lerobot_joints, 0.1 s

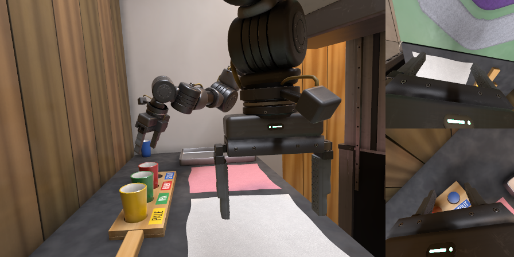R joints 20 24 -35 94 41 -96 42, 543 -362 122, 27 -36 -89, -79 -61 0, 69. L joints 73 24 -103 90 -70 -15 40, 493 182 124, 0 0 -100, 90 -44 0, 110. Torso joints 931. Base. Camera 691 404 266, -39 -91 -12, -92 40 -7
{"right_j1.pos": 19.7, "right_j2.pos": 23.8, "right_j3.pos": -34.6, "right_j4.pos": 94.0, "right_j5.pos": 41.2, "right_j6.pos": -96.1, "right_j7.pos": 41.8, "right_grip.pos": 63, "left_j1.pos": 73.5, "left_j2.pos": 23.9, "left_j3.pos": -102.8, "left_j4.pos": 90.4, "left_j5.pos": -70.4, "left_j6.pos": -15.3, "left_j7.pos": 39.6, "left_grip.pos": 100, "t1.pos": 930.9, "forward.pos": 0.0, "left.pos": 0.0, "turn_left.pos": 0.0}

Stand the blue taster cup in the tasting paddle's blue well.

{"right_j1.pos": 16.9, "right_j2.pos": 26.2, "right_j3.pos": -29.1, "right_j4.pos": 93.4, "right_j5.pos": 42.0, "right_j6.pos": -94.0, "right_j7.pos": 40.2, "right_grip.pos": 63, "left_j1.pos": 73.5, "left_j2.pos": 23.9, "left_j3.pos": -102.8, "left_j4.pos": 90.4, "left_j5.pos": -70.4, "left_j6.pos": -15.3, "left_j7.pos": 39.6, "left_grip.pos": 100, "t1.pos": 930.9, "forward.pos": 0.0, "left.pos": 0.0, "turn_left.pos": 0.0}
